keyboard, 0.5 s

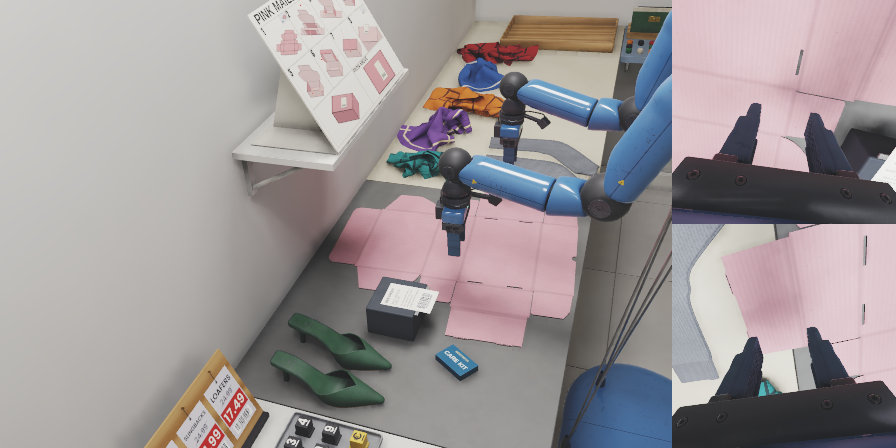R 403 964 1686, 0 100 -4, -35 -4 -94, 49. L 201 969 1323, 2 100 5, -32 6 -94, 49. Base. Camera 1076, -5 56 83, 100 9 0

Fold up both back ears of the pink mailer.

R> a84 f54 s20 k2 q1 j1 x1 L> a37 f65 s64 i2 q1
